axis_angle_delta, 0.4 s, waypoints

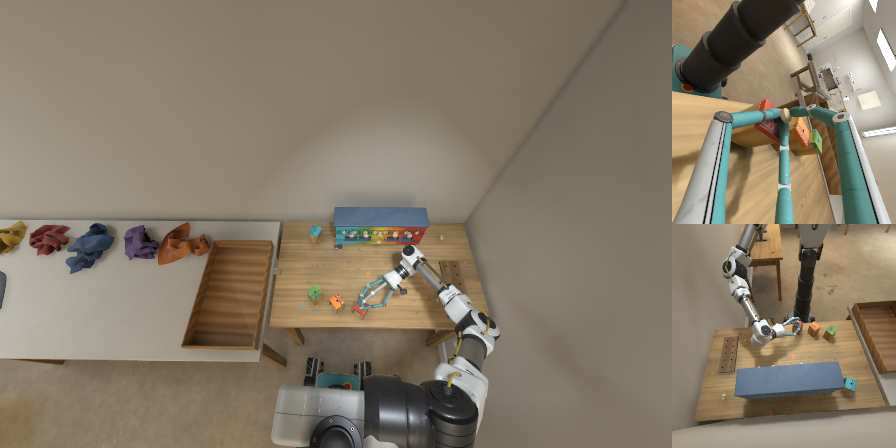R 377 -84 908, -59 72 -35, 54 68 49, 14, tips 0 -13 199, 13 8 199, -10 7 198. Base. Camera 45 -4 2039, 54 5 -84, 8 -100 0

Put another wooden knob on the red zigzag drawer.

position: 0.0 0.0 -0.1; rotation: -0.88 -0.46 -0.12 0.1; gripper: 1.6; thumb: 0.0 -0.2 0.0; index: 0.1 0.1 0.0; middle: -0.1 0.1 0.0
base: 0.0 0.0 0.0
